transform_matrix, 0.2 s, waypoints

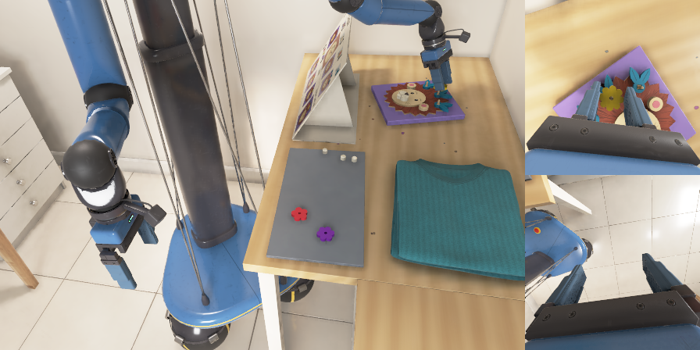R 430 -301 177, 9 4 -99, 76 -64 5, 94. L 209 748 71, 39 12 -91, 29 -96 0, 40. Base. Camera 977 -297 794, -67 33 -67, 50 86 -8
right matrix: 0.638 0.765 0.094 0.430 0.765 -0.643 0.037 -0.301 0.088 0.048 -0.995 0.177; gripper: 0.094
left matrix: 0.874 0.288 0.391 0.209 0.264 -0.958 0.115 0.748 0.408 0.002 -0.913 0.071; gripper: 0.040
base: 0.000 0.000 0.000

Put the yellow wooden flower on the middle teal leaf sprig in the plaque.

right matrix: 0.638 0.765 0.093 0.430 0.765 -0.643 0.037 -0.301 0.088 0.048 -0.995 0.177
left matrix: 0.877 0.284 0.387 0.211 0.258 -0.959 0.119 0.747 0.405 -0.005 -0.914 0.071; gripper: 0.031
